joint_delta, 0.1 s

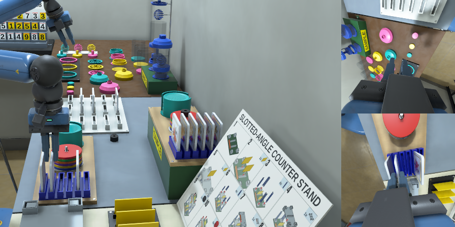R joints 43 9 87 0 -95 -134, 378 -498 105, 0 0 -100, 100 0 0, 11. L joints 19 -13 126 -1 -90 -111, 407 332 211, 37 14 -92, -93 5 -36, 22. Torso joints 833. Base. Camera 463 -1539 630, 19 91 -37, 98 -19 5

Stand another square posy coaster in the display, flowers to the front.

R481485562500453519500 L501500500501500499500 B500500500
